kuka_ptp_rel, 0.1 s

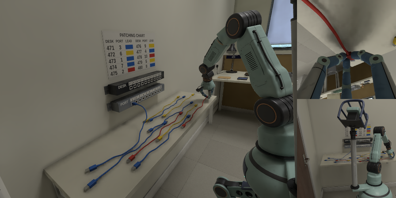R joints 40 15 110 -21 31 37, 330 -387 35, 1 -41 -91, 52 -78 36, 9, tips 0 -9 147, 16 11 144, -8 4 147. Torso joints 125. Base. Camera 42 728 413, 57 -75 -33, -80 -59 -6

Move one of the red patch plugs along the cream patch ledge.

PTP_REL {A1 0.97, A2 1.46, A3 -1.61, A4 0.77, A5 -0.25, A6 -1.75}
GRIP(0.0)
